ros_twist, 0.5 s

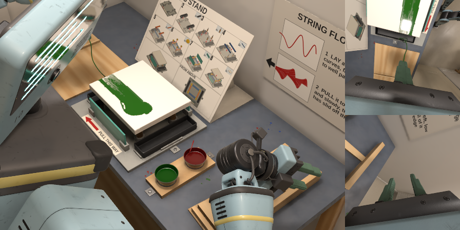R 619 -313 157, 76 -41 -50, 44 -24 87, 42. L 458 438 221, 0 1 -100, -100 0 0, 0. Base. Camera -26 -648 995, 43 58 -69, 80 -60 -1

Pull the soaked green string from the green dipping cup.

right_twist: {linear: {x: 0.000, y: 0.000, z: 0.000}, angular: {x: 0.00, y: 0.00, z: 0.00}}
right_gripper: {position: 0.042}
left_twist: {linear: {x: -0.002, y: -0.070, z: 0.210}, angular: {x: 0.00, y: 0.00, z: -0.02}}
left_gripper: {position: 0.000}
cmd_vel: {linear: {x: 0.000, y: 0.000}, angular: {z: 0.000}}
